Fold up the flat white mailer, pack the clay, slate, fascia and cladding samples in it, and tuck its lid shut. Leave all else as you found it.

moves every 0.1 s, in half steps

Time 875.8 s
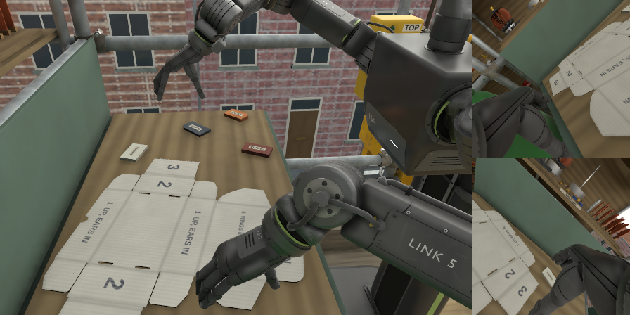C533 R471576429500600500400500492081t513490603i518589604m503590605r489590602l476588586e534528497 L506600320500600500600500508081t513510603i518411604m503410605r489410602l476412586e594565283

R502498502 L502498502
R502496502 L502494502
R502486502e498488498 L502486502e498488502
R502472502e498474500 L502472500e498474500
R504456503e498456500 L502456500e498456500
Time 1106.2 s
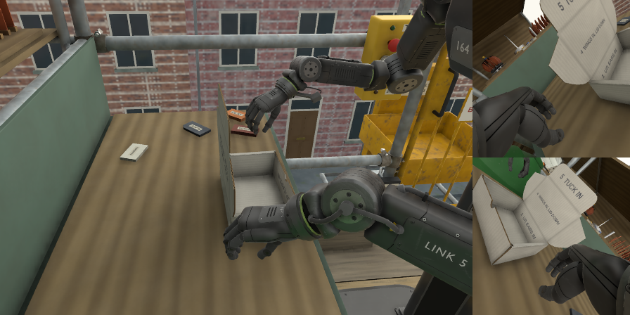C533 R521610450474597496419476447024t513521605i518558605m504558605r490558602l477560592e623579479 L510603339480598506594521472026t513480604i518441605m503441605r490441602l477439591e604568289

R503524530483550483500
R501518520488534490500
hold
hold
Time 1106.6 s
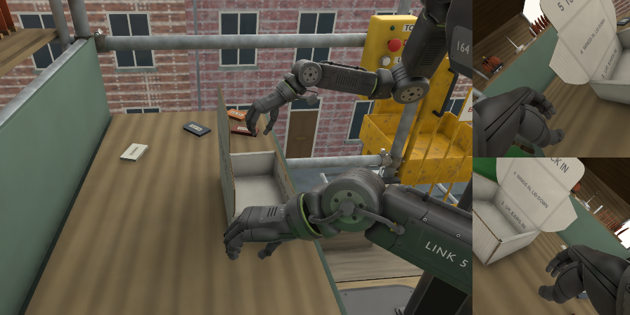C533 R521613454480598494407479469024t513521605i518558605m504558605r490558602l477560592e624582472 L510603339480598506594521472026t513480604i518441605m503441605r490441602l477439591e604568289

R502500500500502500500
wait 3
R502498500
R504498500 L504498500
hold
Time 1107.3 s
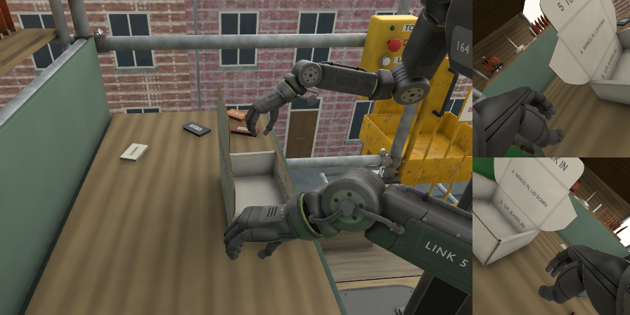C533 R521613454480598494407479470024t513521605i518558605m504558605r490558602l477560592e624582471 L511603339480598506594521472026t513480604i518441605m503441605r490441602l477439591e604568289

R504498500
hold
hold
B504499500
B514497499
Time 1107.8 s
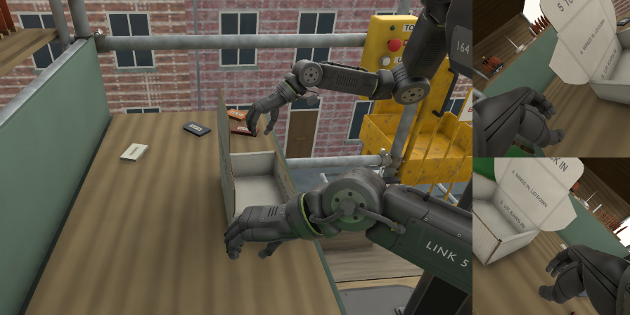C533 R521613454480598494407479470024t513521605i518558605m504558605r490558602l477560592e624582472 L511603339480598506594521472026t513480604i518441605m503441605r490441602l477439591e604568289

R500500500 L498500502 B527495499
B540493499
B547491499
B548490498
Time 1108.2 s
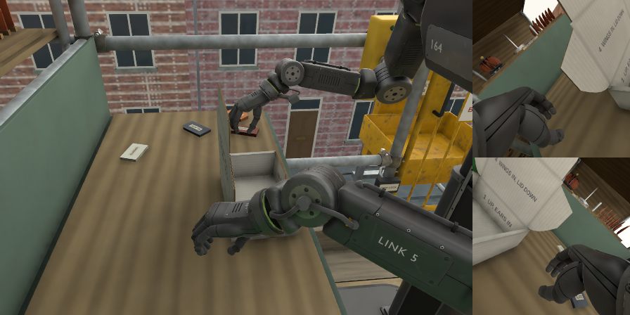C533 R506613456480598494407479470024t513521605i518558605m504558605r490558602l477560592e609582473 L495603341480598506593521471026t513480604i518441605m503441605r490441602l477439591e588568290

B544491498
B535493499
B521496499
hold
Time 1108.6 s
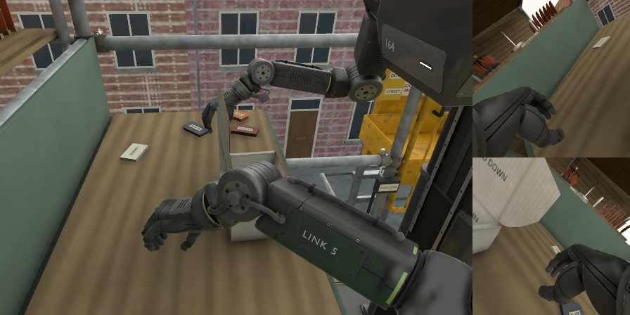C533 R490613458481598494407480470024t513521605i518558605m504558605r490558602l477560592e594582474 L478603343480598506593521471026t513480604i518441605m503441605r490441602l477439591e572568292

hold
hold
hold
hold
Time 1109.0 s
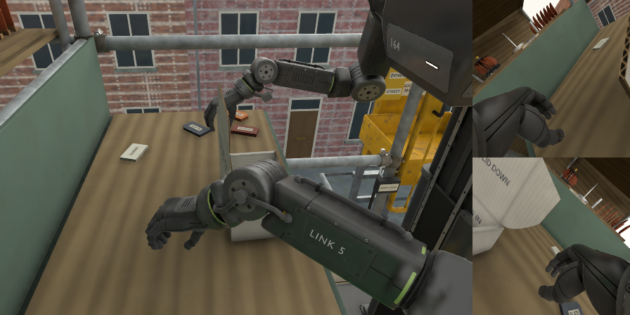C533 R492613458480598494407479470024t513521605i518558605m504558605r490558602l477560592e594582474 L480603343480598506593521471026t513480604i518441605m503441605r490441602l477439591e572568292

hold
hold
hold
E499501
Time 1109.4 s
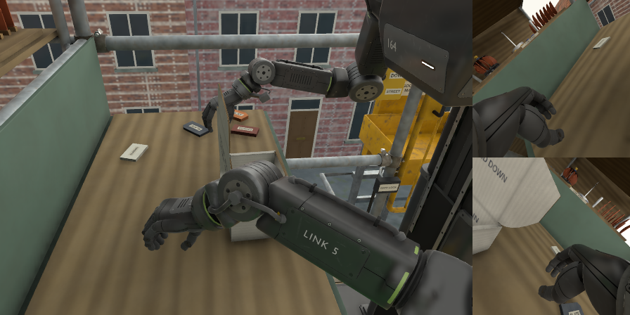C533 R491613458480598494407479470024t513521605i518558605m504558605r490558602l477560592e594582474 L479603343480598506593521471026t513480604i518441605m503441605r490441602l477439591e572568292

E486504
E459511
R500500500 E425519
E396527
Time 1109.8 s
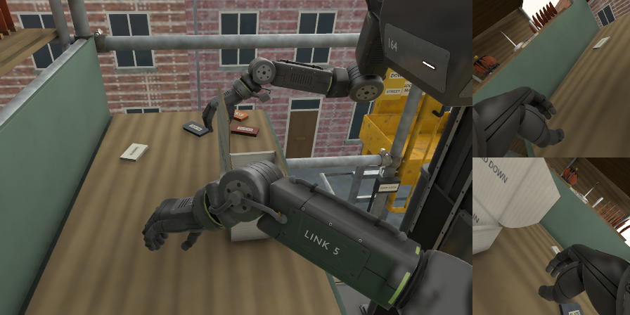C533 R491613458480598494407479470024t513521605i518558605m504558605r490558602l477560592e594582474 L479603343480598506593521471026t513480604i518441605m503441605r490441602l477439591e572568292

E381531
E384530
E404525
E438516
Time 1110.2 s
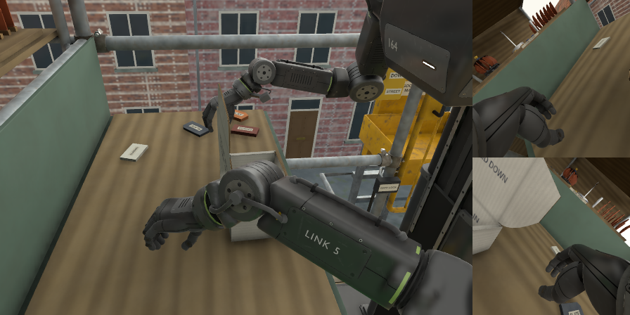C533 R491613458480598494407479470024t513521605i518558605m504558605r490558602l477560592e594582474 L479603343480598506593521471026t513480604i518441605m503441605r490441602l477439591e572568292

hold
hold
hold
hold
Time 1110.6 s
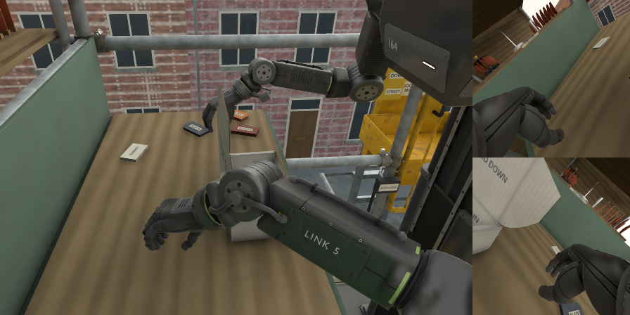C533 R491613458480598494407479470024t513521605i518558605m504558605r490558602l477560592e594582474 L479603343480598506593521471026t513480604i518441605m503441605r490441602l477439591e572568292

hold
hold
R517500520502482496500t500498500i499502500m500502500r500502500l500501500
R531500540503462495500t500493500i499507500m500507500r500507500l500507500
R544500562505444491500t500487500i500512500m500513500r500511500l500512500
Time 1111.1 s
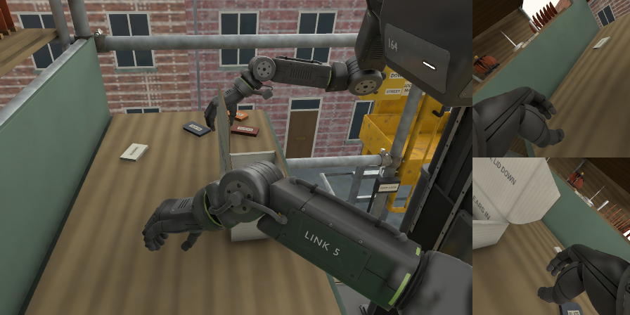C533 R492613460482598493409481463029t513519605i517560605m504560605r490561602l477562592e594580480 L479603343480598506593521471026t513480604i518441605m503441605r490441602l477439591e572568292

R552500571505436488500t500484500i500516500m500516500r500513501l500515499e495422612
R556498576505432488500t500484500i500516500m500516500r500515500l500514497e487424597
R555496574505430488500r500512500e482432578
R555496574505430488500
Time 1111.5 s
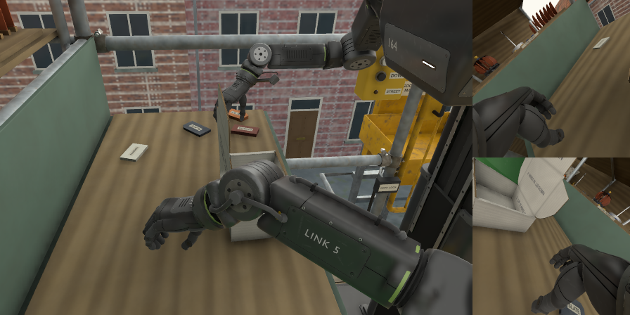C533 R501614472492599492428488431066t513501605i517579606m504579606r490578602l477580590e593567497 L479603343480598506593521471026t513480604i518441605m503441605r490441602l477439591e572568292

R555496574505430488500e469436560
R552496568505434488500e465428561
R547498562504442489500e464424559
R533498543504460492500e471442543
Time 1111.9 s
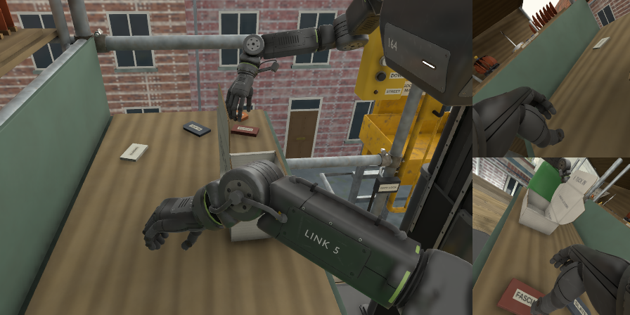C533 R510613485502600494461495408069t513499605i517580605m504580606r490581602l477581589e589556506 L479603343480598506593521471026t513480604i518441605m503441605r490441602l477439591e572568292

hold
hold
hold
hold
hold
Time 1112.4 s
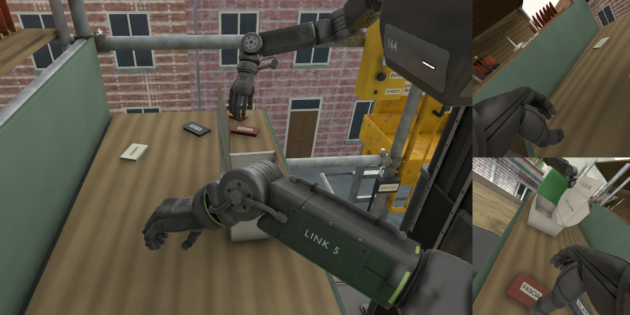C533 R512613487503600495467496406069t513499605i517580605m504580606r490581602l477581589e587552509 L479603343480598506593521471026t513480604i518441605m503441605r490441602l477439591e572568292

R504528502500494500500e484498500
R505554506500488500500e475506495
R504568507500488500500e471518488
R502566506500490500500
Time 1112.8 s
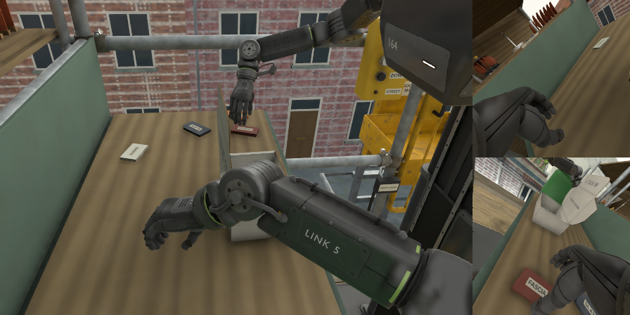C533 R512620487504600495471496404069t513499605i517580605m504580606r490581602l477581589e584553508 L479603343480598506593521471026t513480604i518441605m503441605r490441602l477439591e572568292

R504558502
R504548499
R504532499
hold
